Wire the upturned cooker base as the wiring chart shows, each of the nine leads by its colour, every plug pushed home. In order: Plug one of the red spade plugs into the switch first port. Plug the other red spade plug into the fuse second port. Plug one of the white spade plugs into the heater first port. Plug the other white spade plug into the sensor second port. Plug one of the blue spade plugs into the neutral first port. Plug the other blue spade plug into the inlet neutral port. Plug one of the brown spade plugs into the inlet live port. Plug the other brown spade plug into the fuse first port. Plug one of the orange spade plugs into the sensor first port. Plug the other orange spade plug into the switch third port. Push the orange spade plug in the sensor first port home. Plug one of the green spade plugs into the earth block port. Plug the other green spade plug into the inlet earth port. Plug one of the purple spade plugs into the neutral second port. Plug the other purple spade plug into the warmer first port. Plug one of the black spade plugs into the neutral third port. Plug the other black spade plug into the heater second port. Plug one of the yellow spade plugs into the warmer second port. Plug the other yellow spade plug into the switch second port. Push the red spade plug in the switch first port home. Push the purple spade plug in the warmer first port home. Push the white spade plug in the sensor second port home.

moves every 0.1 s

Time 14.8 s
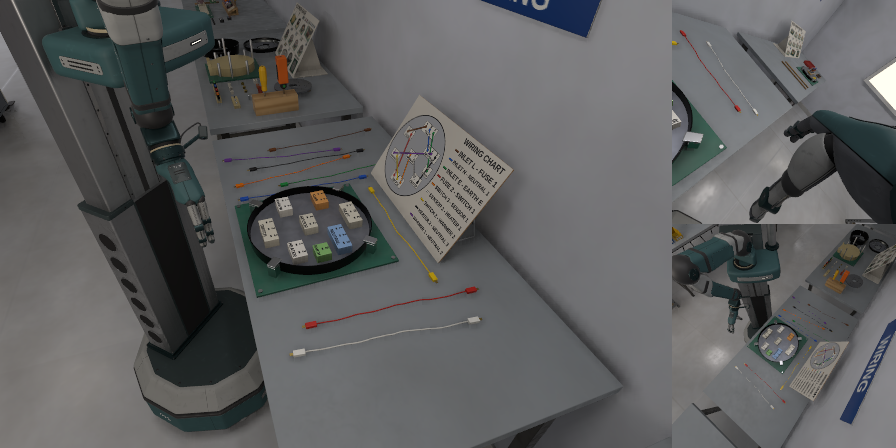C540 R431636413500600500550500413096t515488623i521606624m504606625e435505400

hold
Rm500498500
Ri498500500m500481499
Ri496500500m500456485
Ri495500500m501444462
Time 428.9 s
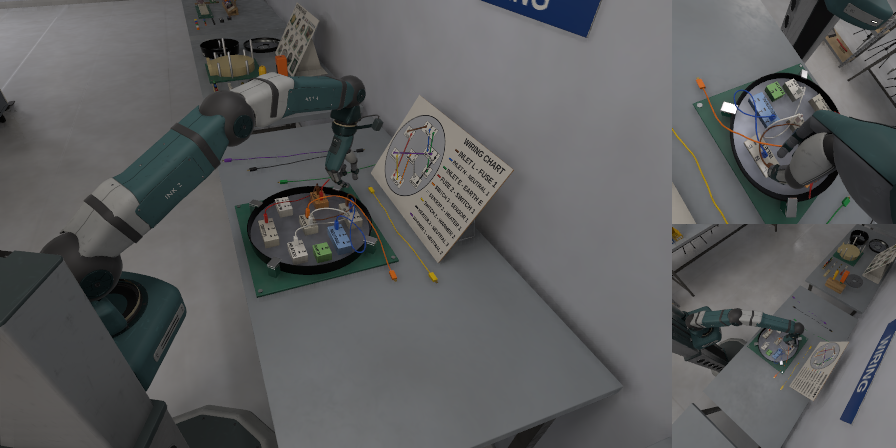C540 R517654477539590521426544449006t515532624i515562625m506543574e456581419

B517497423
B517497425
B515497429
B514498435
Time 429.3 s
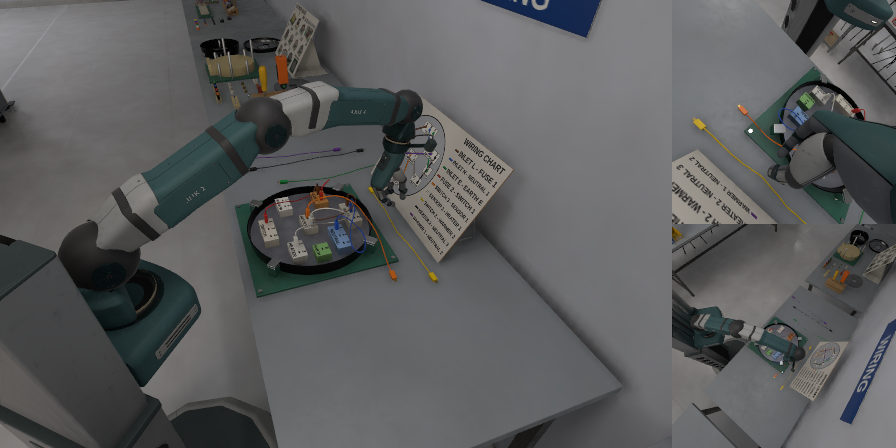C540 R545654455543590511417544466006t515532624i515562625m506543574e473580412

B512498444
B510498453
R499500501 B507498465
B505498477
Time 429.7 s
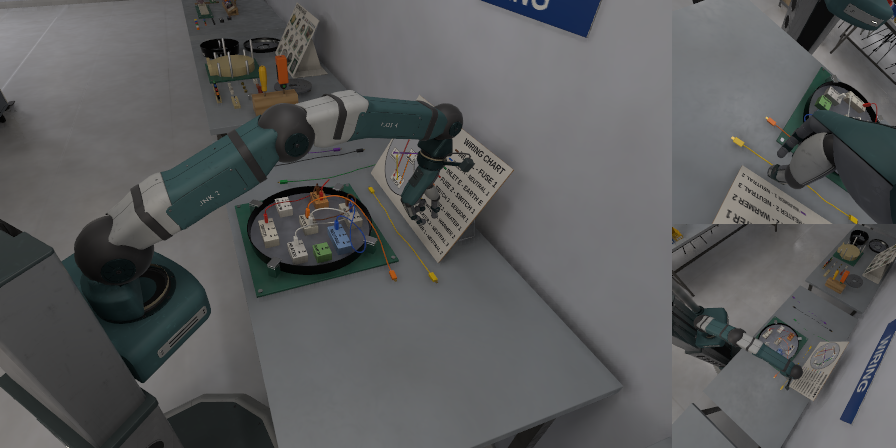C540 R560654438544590505413544478006t515532624i515562625m506543574e483580406

R499499502 B502498488
R499499502
hold
hold
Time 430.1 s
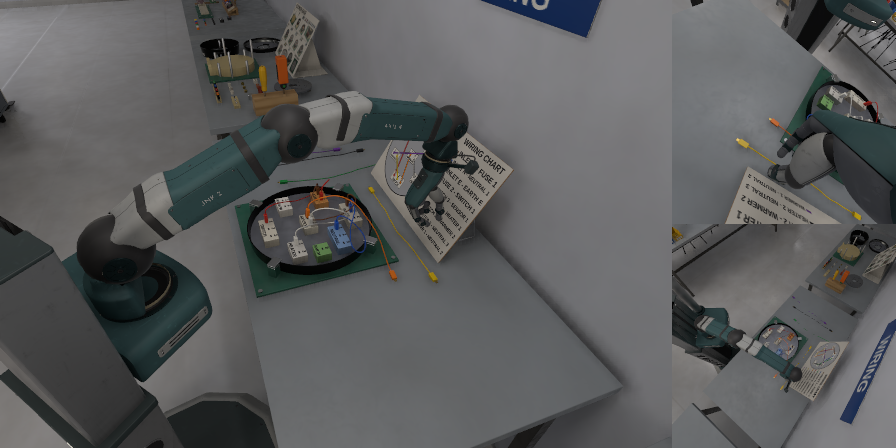C540 R561654437544590505413544480006t515532624i515562625m506543574e483580405

hold
hold
R500500500
hold
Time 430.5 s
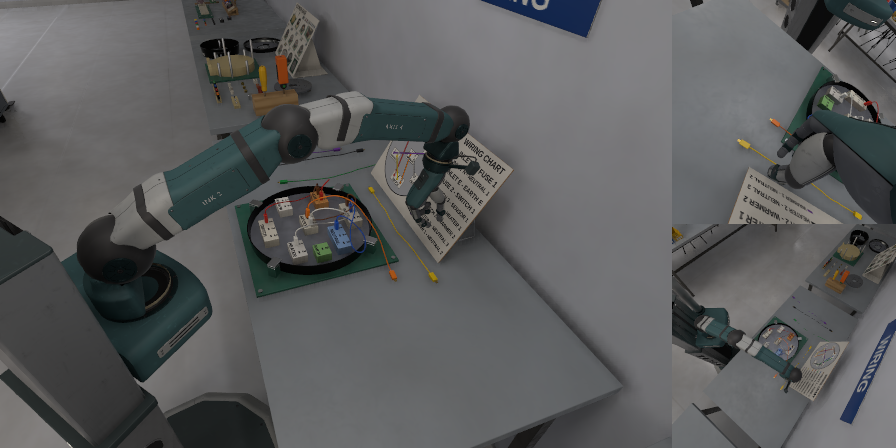C540 R562654436544590505412544480006t515532624i515562625m506543574e484580405

hold
R492505497498500504500t500495500i500504500 B500500500
R483512493495500509500
R472522489492500516500
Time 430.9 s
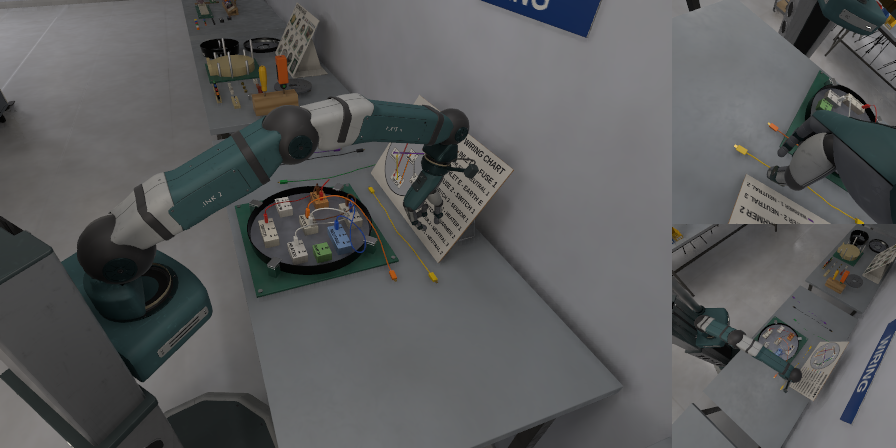C540 R558656435539592502410538479011t515528625i515565625m506543574e484581405

R464528486490499521500
R462532485489499522500
R466534486490500520500
R477535489493500514500
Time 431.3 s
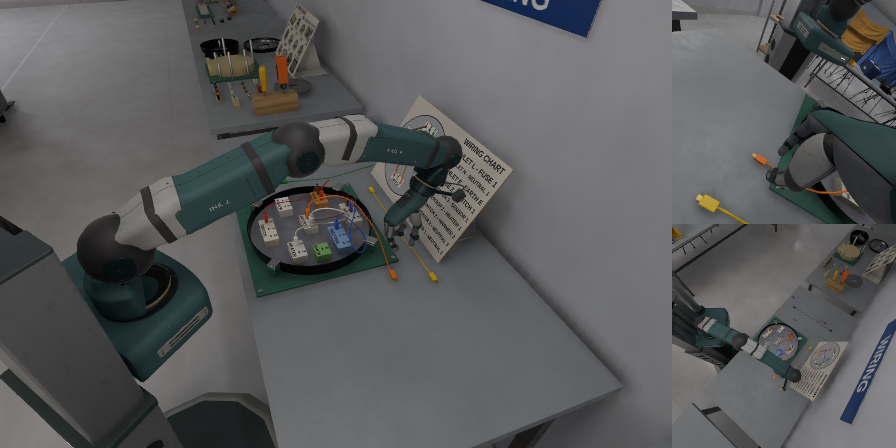C540 R543669429511599489404508475013t515527624i515566625m506543574e487591408

R488534493496500508500
R496527496498500504500
R499519498
R500510500
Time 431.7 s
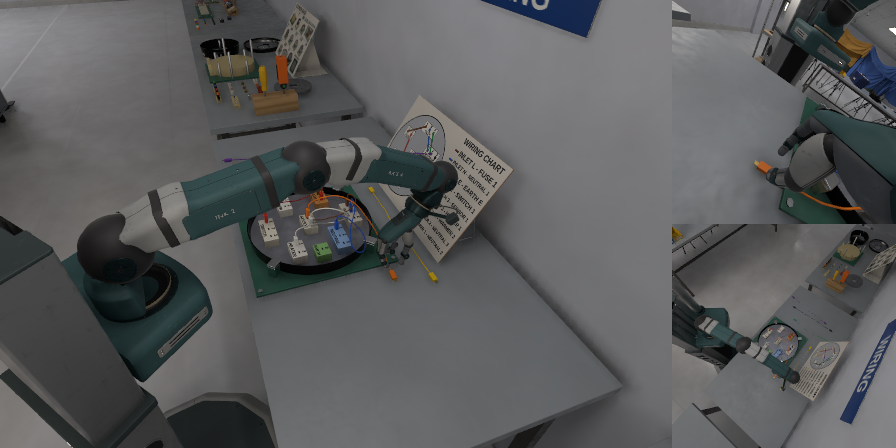C540 R539680427503599485403499475013t515527624i515566625m506543574e489600408

R500503500
hold
hold
hold
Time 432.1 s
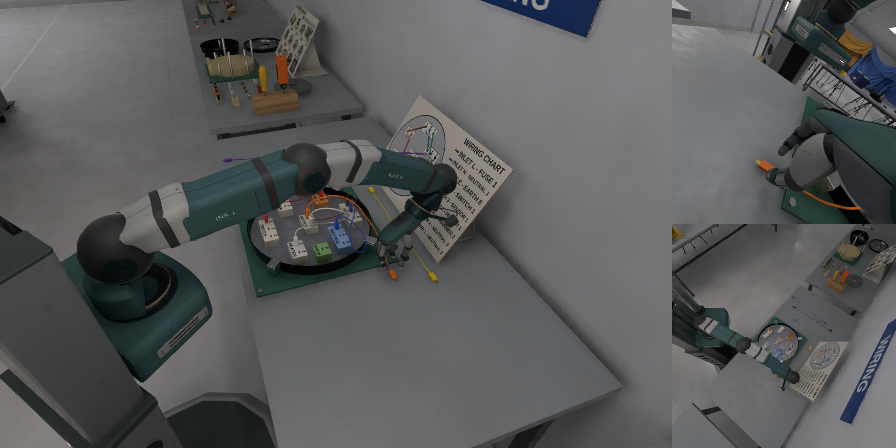C540 R539681427504599485403500475013t515527624i515566625m506543574e489600408

R500506499t500504499i500498499
R500511498500501499500t501510498i501492498m500500498
R501516498t500505499i500497499m500500499
R501516498t501510498i501491498m500500498
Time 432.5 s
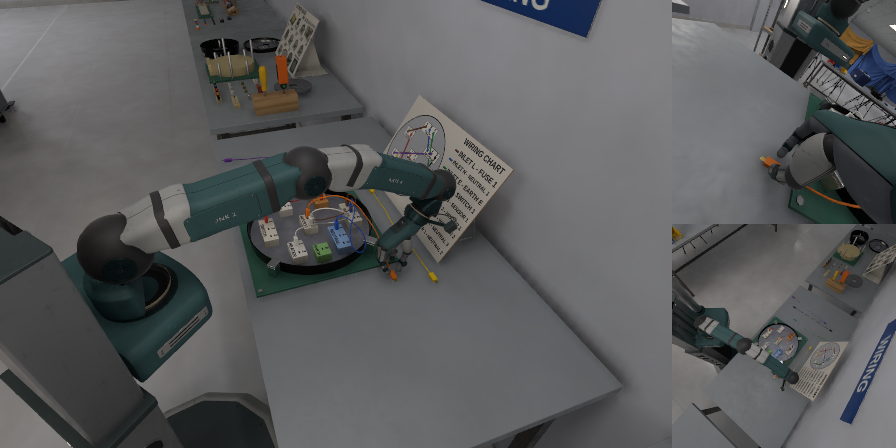C540 R540686426504599485403500476004t516533623i516561624m506543573e489602408

R500514499t501515495i502486495m500500497
R500510500t500499501i500501501m500500501
R500507500t499491502i499507502
Rt499490502i498509503
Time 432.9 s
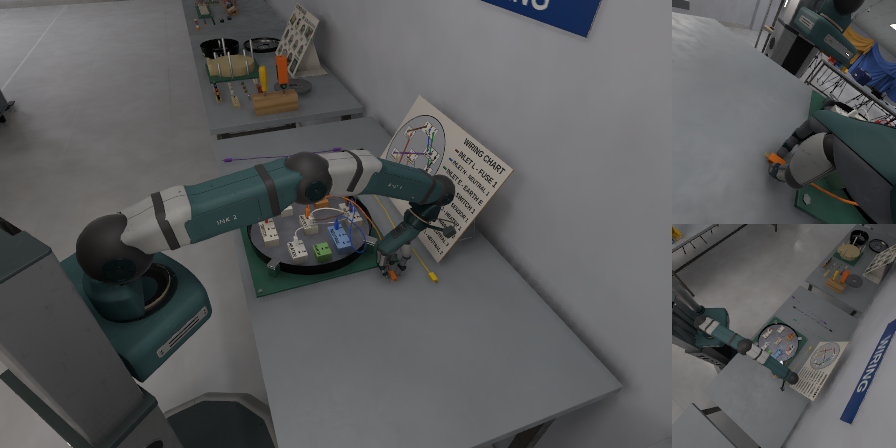C540 R540688426504599485403501476003t516534623i516561624m506543574e490605408

Rt499491502i499507502
Rt499490502i499507502
Ri499508502
Rt499500501i499500501
Rt500503501i500497501
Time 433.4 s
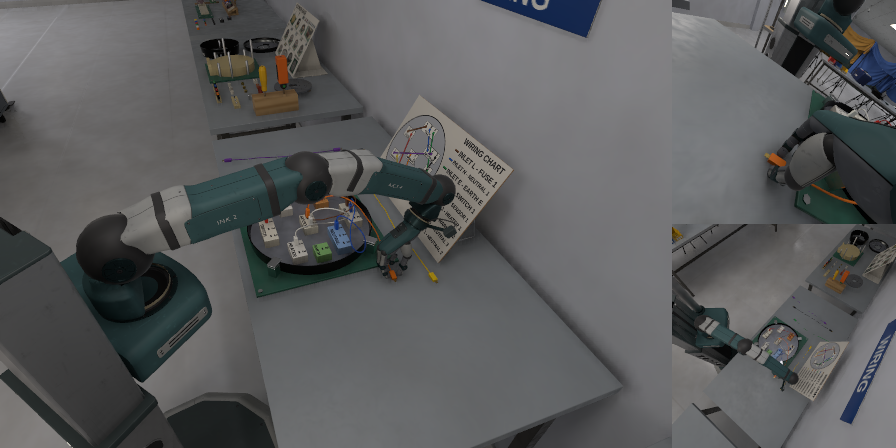C540 R540688426504599485403501476007t515531624i515562625m506543574e490604408

Rt500504500i500496500
Rt500506500i501494500
Rt500508499i501492499
hold
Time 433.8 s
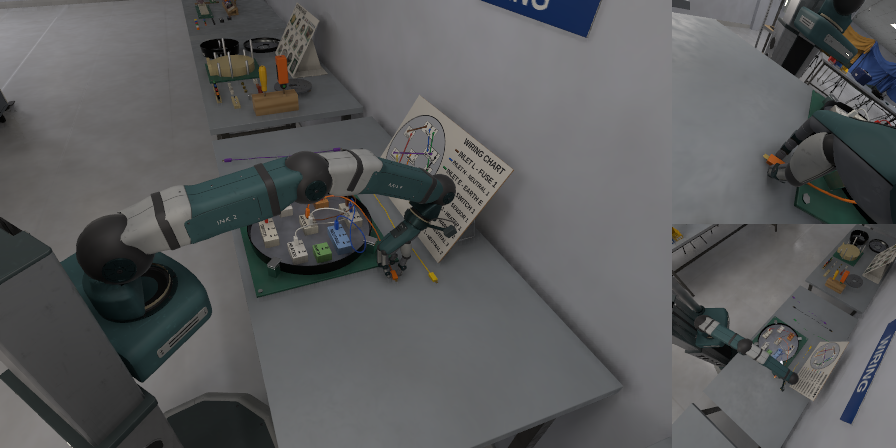C540 R540688426505599485403501476003t515533625i516558626m506543574e490604408

Rt500504499i500497499
Rt500508497i501493497m500500499
Rt501513496i502489496m500500497
Rt501515495i502487495
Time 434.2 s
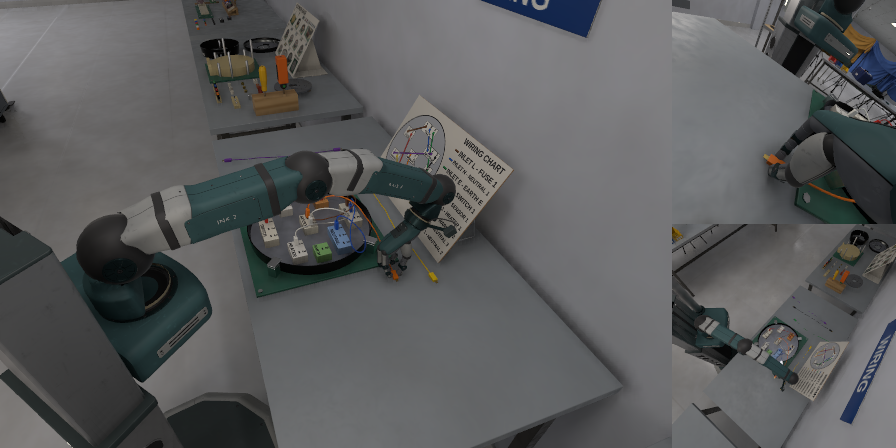C540 R540688426505599485403501476002t515533625i516556625m507543572e490604408

Ri502488496m500500497
Rm500500497
Rm500500497
hold
Rm500500497
hold
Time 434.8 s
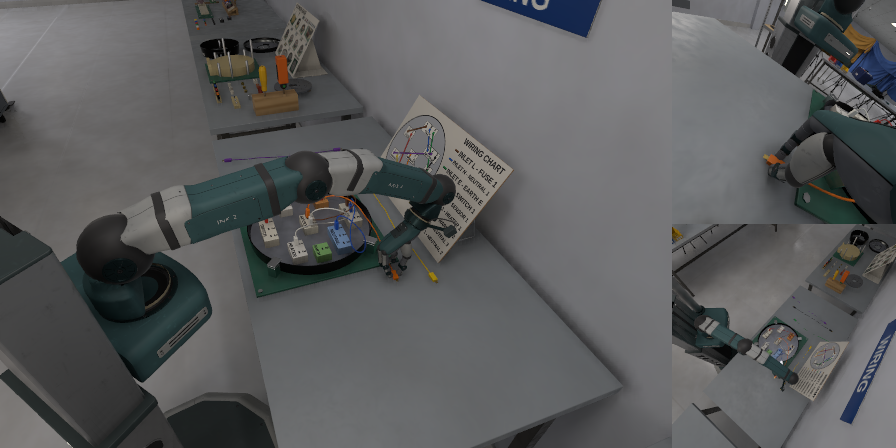C540 R540688426505599485403501476002t515533625i516556625m507544567e490604408

R499504500
R500501500m500500497
R500494500
R499486501
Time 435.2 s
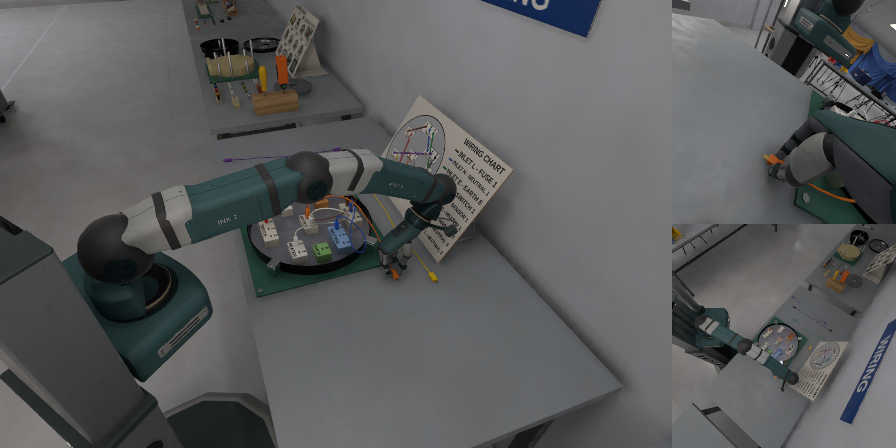C540 R540687426504599485403501476001t515534624i516556626m507544564e490604408

R492474506498500501500t501510497i502492497m500501498
R484466512497499501500t501507498i501495498m500501499
R473463520495499501500m500501501
R464462524493498501500t501508498i501493498
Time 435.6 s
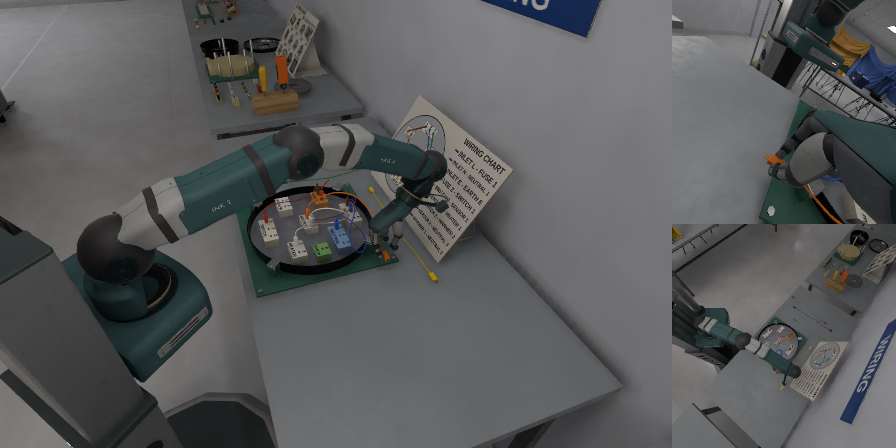C540 R532673432504598480403499474002t515534624i516558626m507545564e486593411

R458462526492498501500t501509498i501491498
R456464524492498500500t501510498i501490497
R452472523491497500500t501511497i501489496m500500499
R449482522490497500500t501512496i502488495
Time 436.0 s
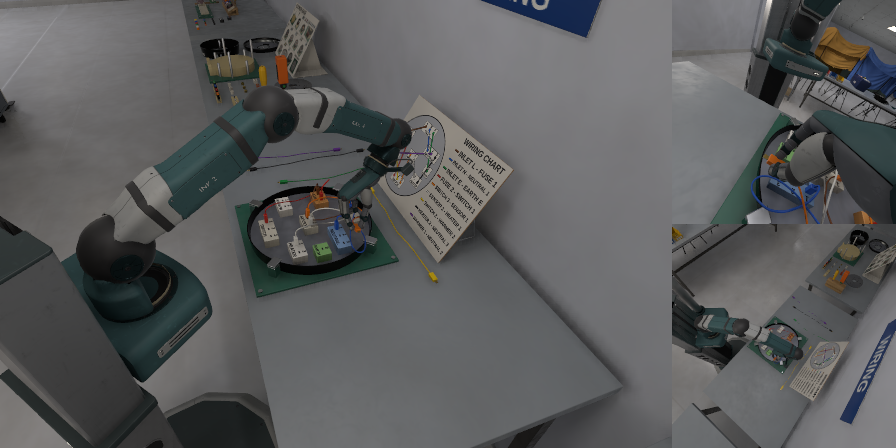C540 R513660442506595469404496471002t515534625i516557626m507545564e474578418

R445492520489497499500t501513496i502487495
R442498518488496498500m500500499
R440500514488496498500
R439501511487495497500t502513496
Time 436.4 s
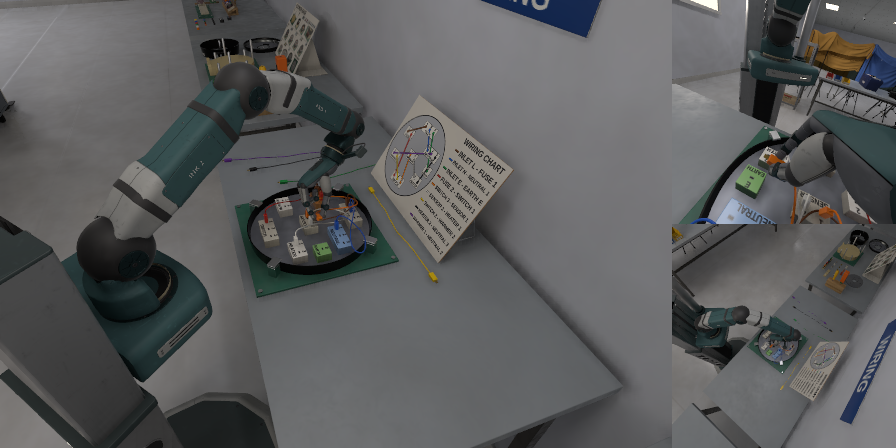C540 R489658449511588454406494466002t515534625i516557626m507545563e461570426

R439502507487495495500
R438502504487495494500
R438504499487494493500
R440506495488494493500
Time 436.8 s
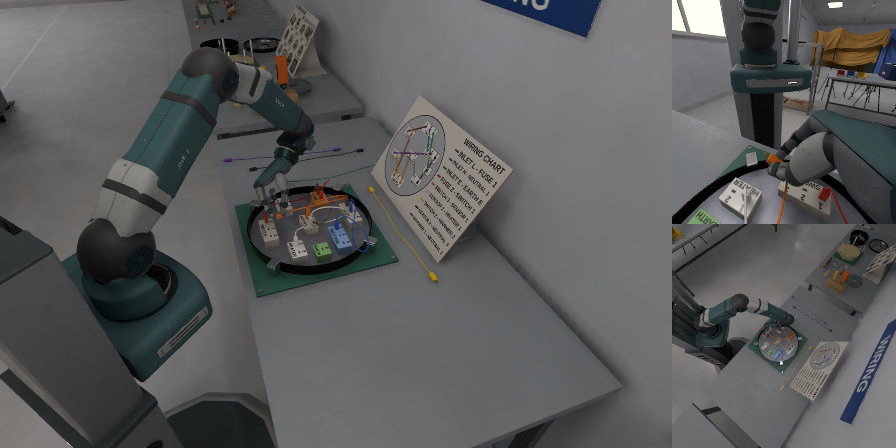C540 R463659450524576440409496459002t517534625i516557625m507545563e446566433

R447513491489494493500
R457520491491495493500
R474528493494497495500
R491533496
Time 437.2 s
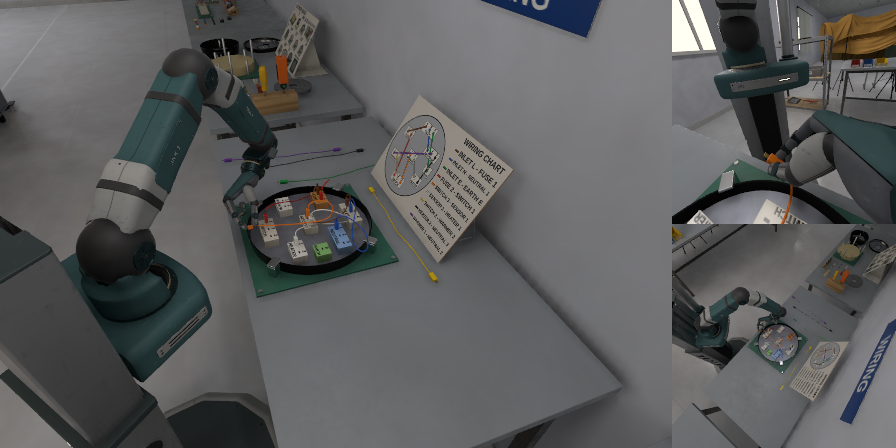C540 R447668447535566434412500453002t516534625i516557625m507545563e435568439

R500528498
R502519499
R501510500t499511496i502489496
Rt499508498i501493498
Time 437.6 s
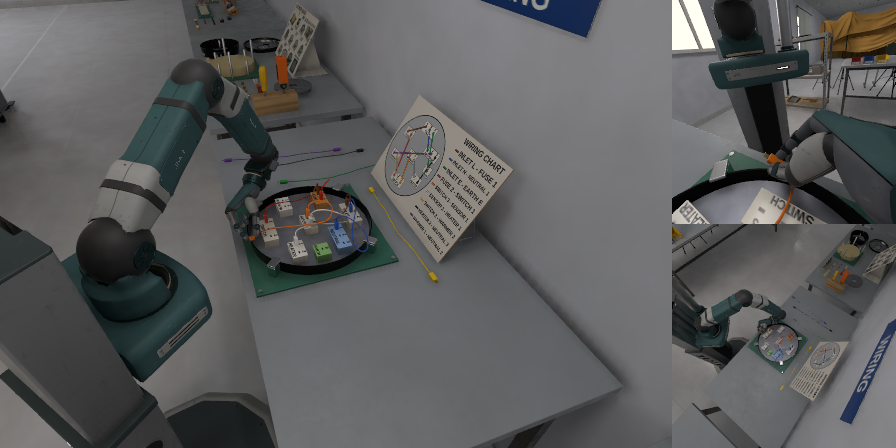C540 R447675447534567434411499454002t516534625i516557626m507545563e436574443

Rt499506498i501494498m500500501
hold
Rt500507498m500499502
hold
R500500500500500500500
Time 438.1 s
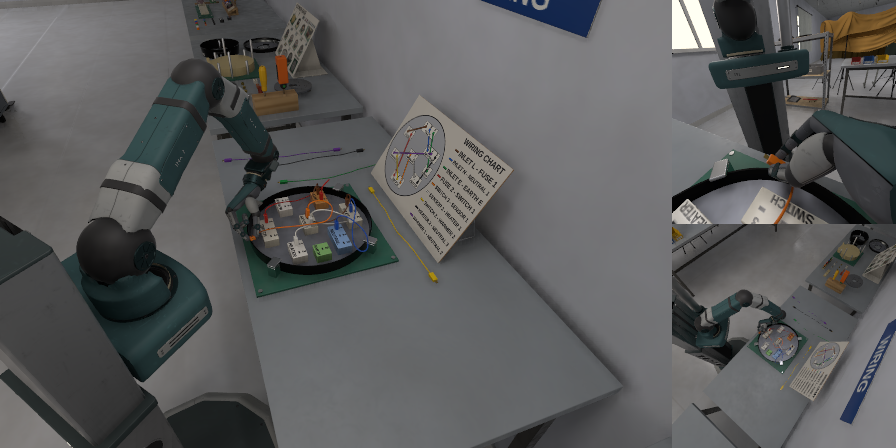C540 R447675447534567434411499454002t515534625i516557626m507544565e436574443

R499500500
hold
hold
hold
R499505500499499501500t501506498m500500501
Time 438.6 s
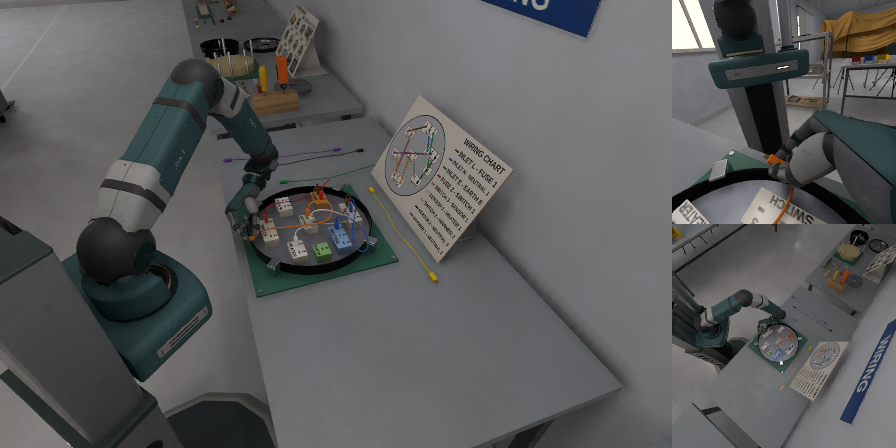C540 R447675447534567434412500453002t515534625i516557626m507544565e436574443

R499511499499499502500t501505499i501495499m500500502
R499511499499499502500
R500507500
R500505500m500500501
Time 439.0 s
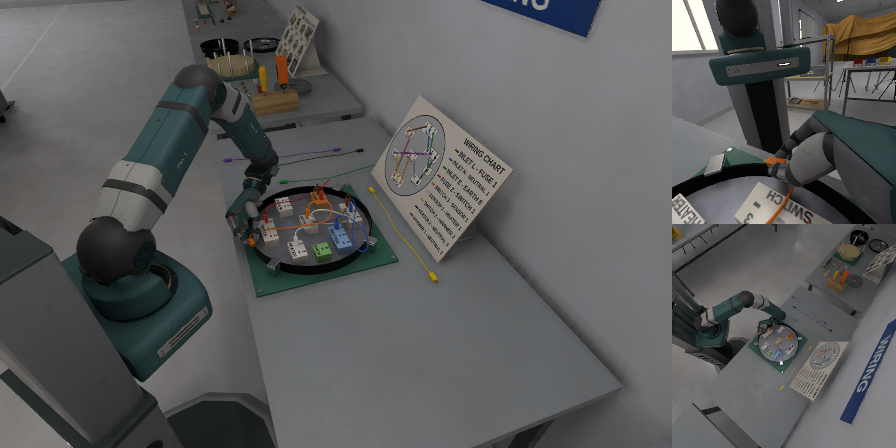C540 R447678447534567433412497452002t516534625i516558626m507544567e436577444

R500505500
hold
hold
Rt499505499
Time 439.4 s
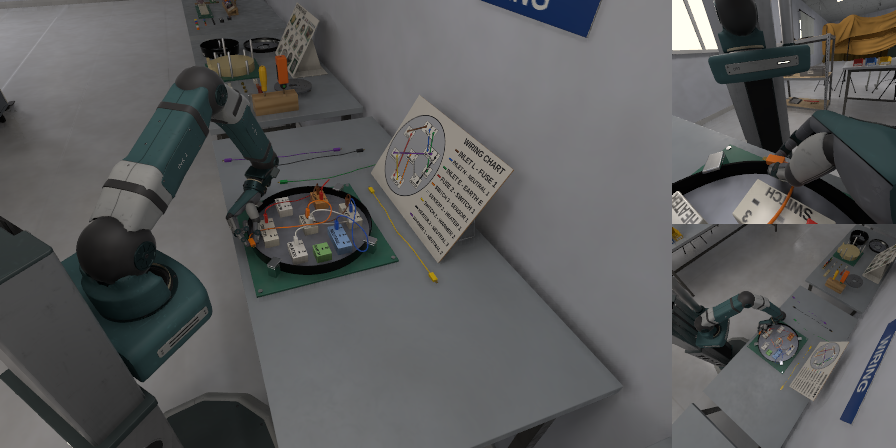C540 R447680447534567434412497452002t516534625i516557626m507544568e437578445

hold
Rm500500501
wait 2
R500493500t499509497i501491497
R501483500501500499500t500514496i502487495m500500499
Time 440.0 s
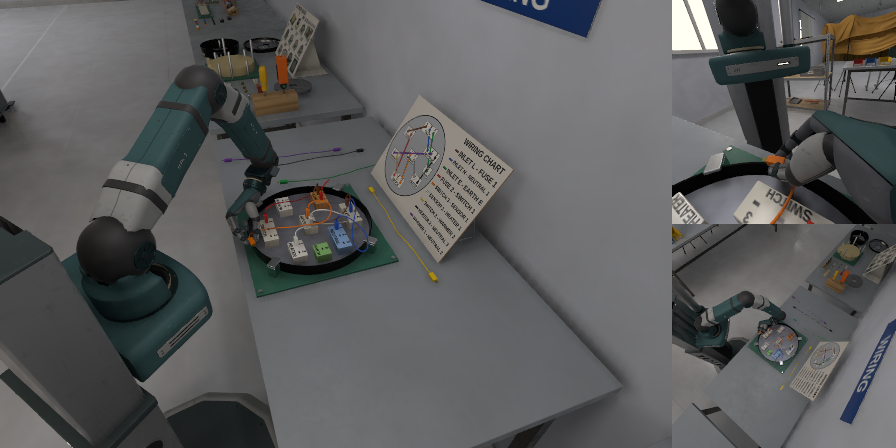C540 R447678447534567434412497452002t515534625i516557626m507544568e436578444

R505469498505503495500i502486495m500500497
R510458497510507491500t501509497i501491497
R517455496516513485500i501492497m500500497
R522459496520518480500t502510497i502490497m500501498
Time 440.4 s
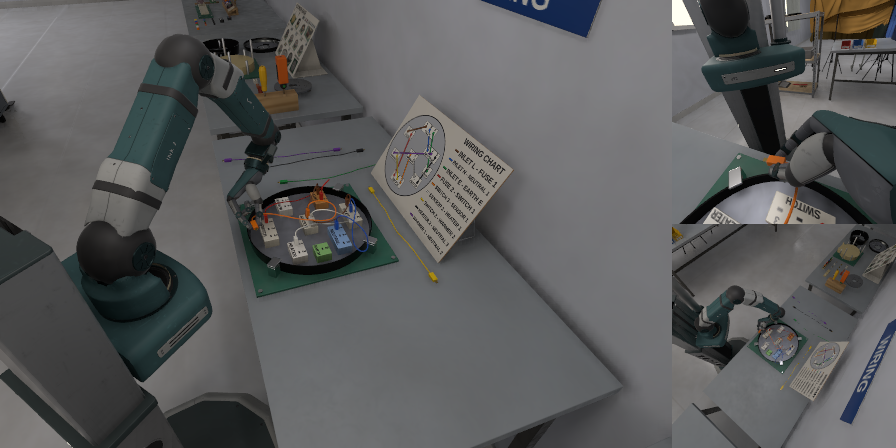C540 R452662446537572441408519466002t515534624i516557626m507544565e436561433

R526473498522521478500t502512497i502489496m500501498
R528486501523523479500t502513496i502487495
R529494503524524479500t501514496i502486495m500500499
R530496505524524480500t502516495i503485494
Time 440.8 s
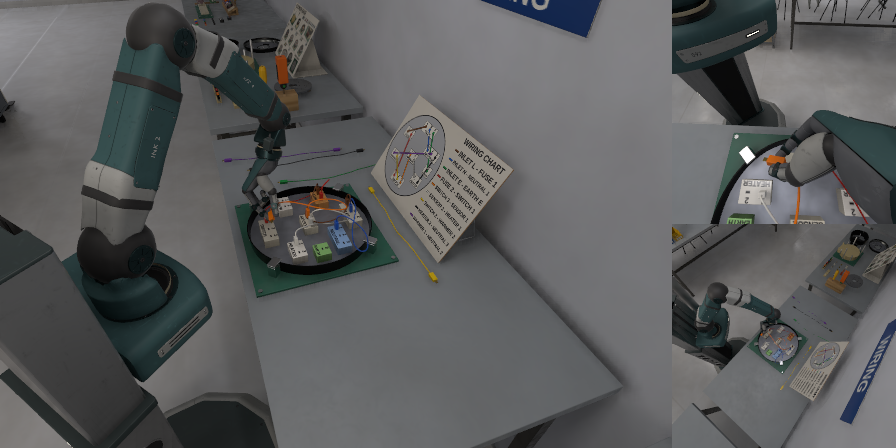C540 R464656447542577453415552508002t515534625i516557626m507545564e436545415

R532496506524525481500
R533497506525525481500m500500499
R535497506525525482500
R536497505526525483500
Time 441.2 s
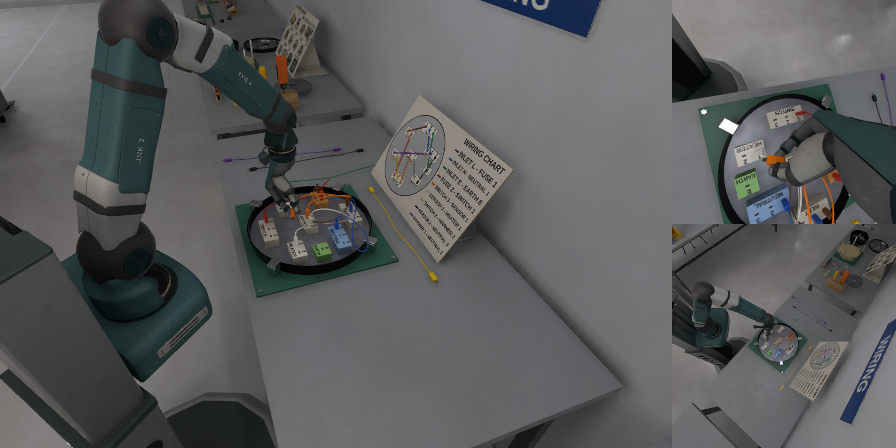C540 R478655449547580463441560555001t515534625i518556626m507545563e435538402

R537498504526525484500
R538498502527525484500
R538498500528525485500
R538498497529524485500
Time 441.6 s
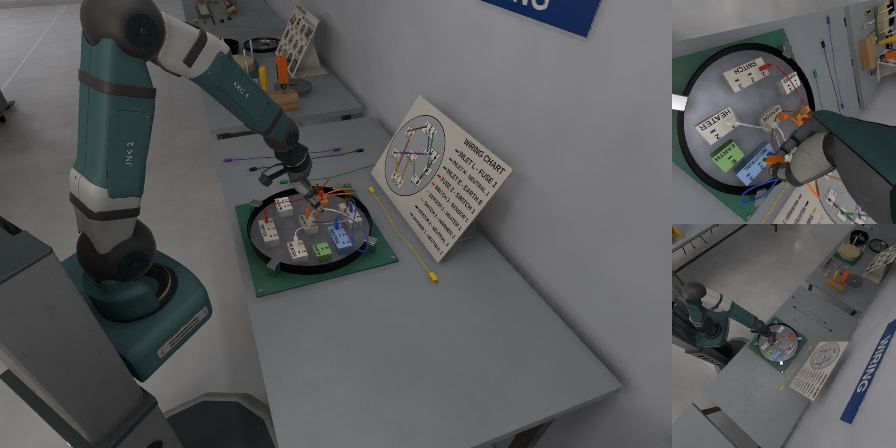C540 R494654451554581476480540589001t515534625i518556626m507545563e434535394

R537498494529523485500
R535499491528521486500
R528499490524516488500t504516495
R520500491518511491500
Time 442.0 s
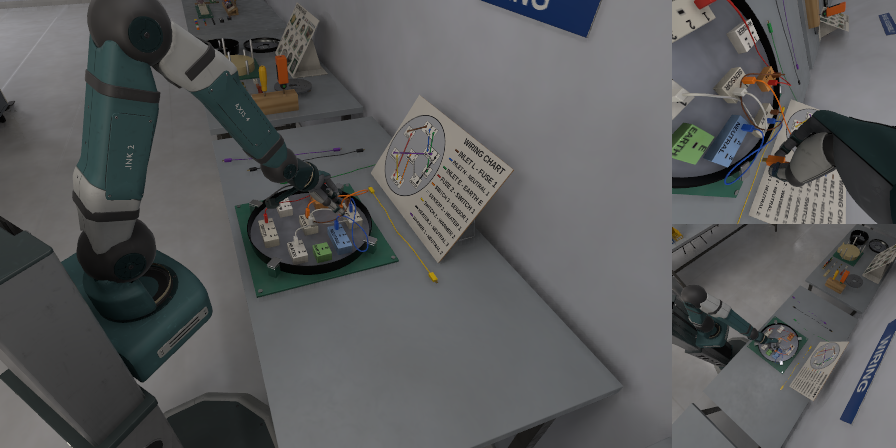C540 R507653448563577489511506599001t515534625i518556626m507545563e437535392

R510501494510506495500
R504501497t503514496i501487496
Rt502509497i499492497
Rt502508498i499493498
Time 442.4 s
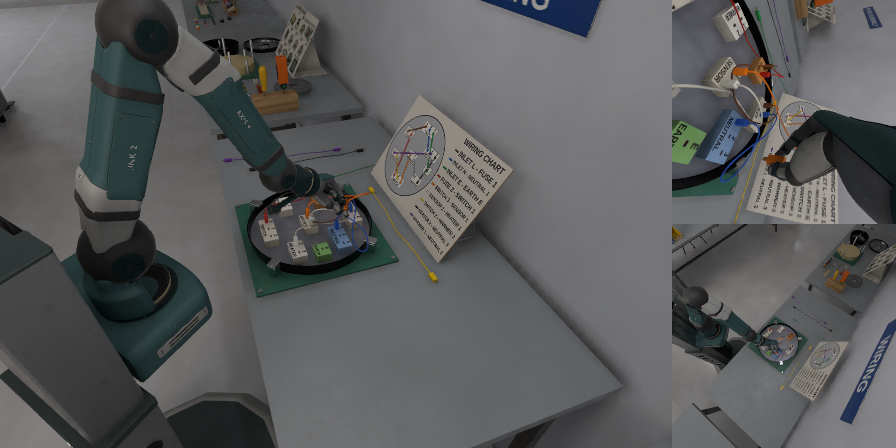C540 R509654447565576491514500599002t516534625i516557626m507545563e439536393

Rm500500501
hold
R501500500
hold
